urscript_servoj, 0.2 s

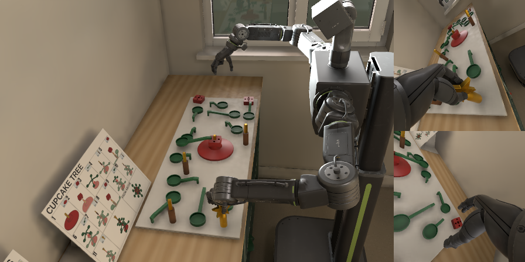R joints 80 79 -72 99 92 -62 -5, 522 -380 215, 0 0 -100, 91 42 0, 72, tips 12 -3 105, 20 81 105, 6 81 105, -8 33 55, -18 33 50. L joints 105 92 -118 100 122 -59 -68, 408 415 102, 0 1 -100, -46 89 0, 5, tips 13 -28 105, 20 -47 105, 6 -45 106, -8 -35 47, -18 -35 43. Torso joints 734. Base. Camera 249 1221 991, 22 -79 -57, -97 -21 -8
servoj([1.3962, 1.3718, -1.2494, 1.7357, 1.6125, -1.0826, -0.0828]) # right
rq_move(28) # right
set_thumb([0.012, -0.003, 0.105]) # right
set_index([0.020, 0.081, 0.105]) # right
set_middle([0.006, 0.081, 0.105]) # right
set_ring([-0.008, 0.033, 0.055]) # right
set_little([-0.018, 0.033, 0.050]) # right
servoj([1.8291, 1.6096, -2.0548, 1.7449, 2.1244, -1.0252, -1.1888]) # left
rq_move(239) # left
set_thumb([0.013, -0.028, 0.105]) # left
set_index([0.020, -0.047, 0.105]) # left
set_middle([0.006, -0.045, 0.106]) # left
set_ring([-0.008, -0.035, 0.047]) # left
set_little([-0.018, -0.035, 0.043]) # left
set_torso([0.734])
set_base([0.000, 0.000, 0.0000])

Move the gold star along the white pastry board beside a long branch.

rq_move(27) # right
set_thumb([0.013, -0.003, 0.105]) # right
set_middle([0.005, 0.082, 0.105]) # right
set_little([-0.017, 0.033, 0.050]) # right
servoj([1.8144, 1.5949, -2.0684, 1.7183, 2.1825, -1.0311, -1.3151]) # left
rq_move(255) # left
set_thumb([0.015, -0.045, 0.099]) # left
set_index([0.018, -0.039, 0.103]) # left
set_middle([0.005, -0.035, 0.101]) # left
set_base([0.000, 0.000, 0.0001])
